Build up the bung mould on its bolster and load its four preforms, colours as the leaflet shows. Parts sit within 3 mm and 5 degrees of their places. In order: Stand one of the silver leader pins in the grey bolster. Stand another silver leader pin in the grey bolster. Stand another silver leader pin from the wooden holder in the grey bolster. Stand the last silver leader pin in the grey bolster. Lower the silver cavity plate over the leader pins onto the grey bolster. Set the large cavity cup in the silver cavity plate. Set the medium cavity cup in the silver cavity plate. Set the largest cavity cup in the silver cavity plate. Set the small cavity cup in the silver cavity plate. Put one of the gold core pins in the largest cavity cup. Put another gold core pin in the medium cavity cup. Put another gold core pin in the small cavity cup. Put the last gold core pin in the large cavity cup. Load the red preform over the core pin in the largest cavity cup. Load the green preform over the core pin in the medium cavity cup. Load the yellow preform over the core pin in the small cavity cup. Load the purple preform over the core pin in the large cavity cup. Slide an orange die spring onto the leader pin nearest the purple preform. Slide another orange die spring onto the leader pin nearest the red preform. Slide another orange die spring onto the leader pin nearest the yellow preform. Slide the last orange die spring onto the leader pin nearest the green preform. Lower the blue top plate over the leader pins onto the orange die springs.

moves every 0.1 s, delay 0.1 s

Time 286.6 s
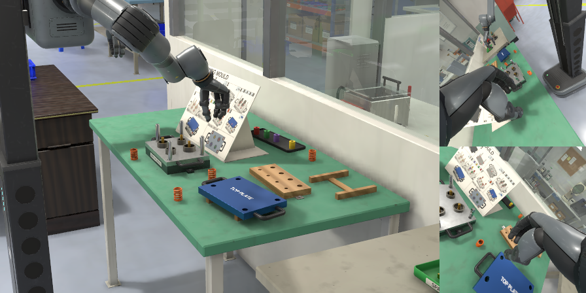C520 R491646736501600501566499575025t517526624i525567624m506567624r487540566e446564639 L394624879500600500453500588044t517483623i526423624m506422625r487460567e321538858

hold
B502500500
B510500500
B522500500
B535500500
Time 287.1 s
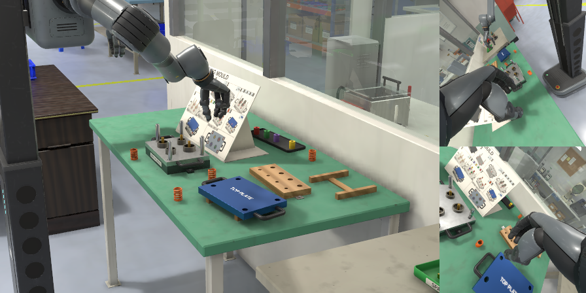C520 R492646736501600501566498575025t517526624i525567624m506567624r487540566e448564639 L395624880501600500453500588044t517483623i526423624m506422625r487460567e322538859

B545500500
B554500500
B560500501
B563500501
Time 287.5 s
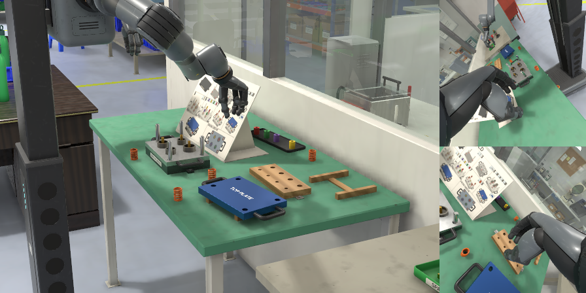C520 R509646744501600501566499575025t517526624i525567624m506567624r487540566e464564647 L412624888501600500453500588044t517483623i526423624m506422625r487460567e338538866

B564500501
B563500500
B560500500
B554500500
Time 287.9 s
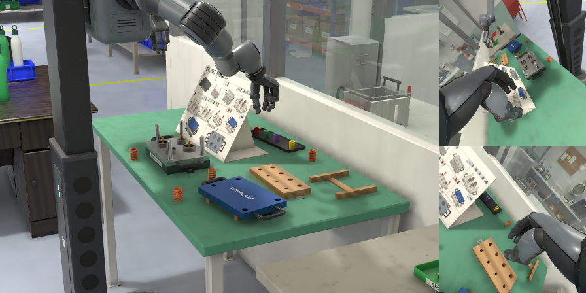C520 R534646756501600501566499575025t517526624i525567624m506567624r487540566e489564658 L437624899500600500453500588044t517483623i526423624m506422625r487460567e363538878

B545500500
B534500500
L495498498 B523500500
B511500500
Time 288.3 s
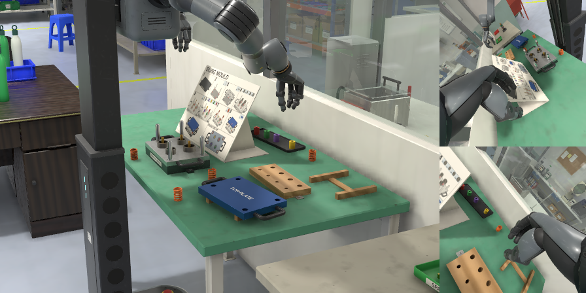C520 R554647765500600501566499575025t517526624i525567624m506567624r487540566e508564667 L456624908500600500453500588044t517483623i526423624m506422625r487460567e381538886

B502500492
B499500476
R498499498 L499499498 B499500456
L503499499500501500500 B500500444
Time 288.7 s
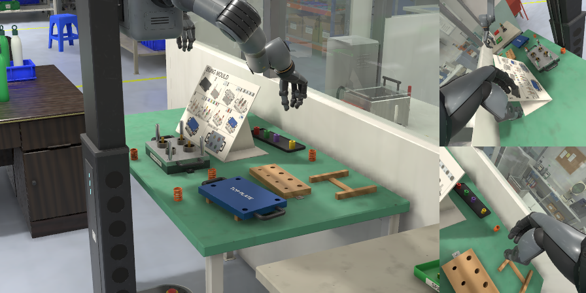C520 R554646763501600501568499573025t517526624i525567624m506567624r487540566e508564666 L460624908500600500455500589044t517483623i526423624m506422625r487460567e386538888

L505500499 B500500444
R503501499 B500500456
B500500474
L496500501
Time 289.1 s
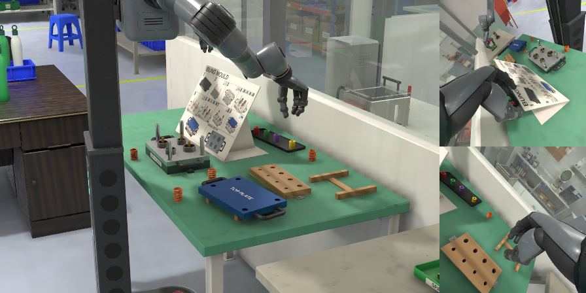C520 R553646742501600501579499562025t517526624i525567624m506567624r487540566e491564654 L483624901500600500470500596044t517483623i526423624m506422625r487460567e406538893

R497498503 L495500502 B500500501
B500500501
B500500497
B500500494
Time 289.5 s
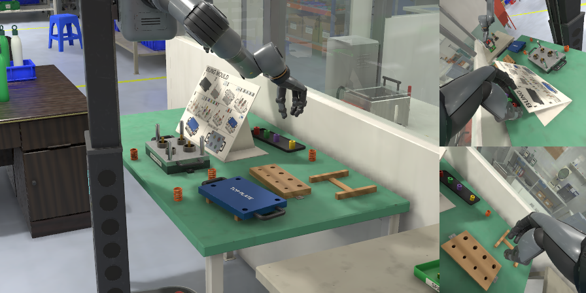C520 R552646741501600501580499560025t517526624i525567624m506567624r487540566e489564654 L484624900501600500472500596044t517483623i526423624m506422625r487460567e408538893

B500500491
L500499499 B500500489
B500500488
B500500488
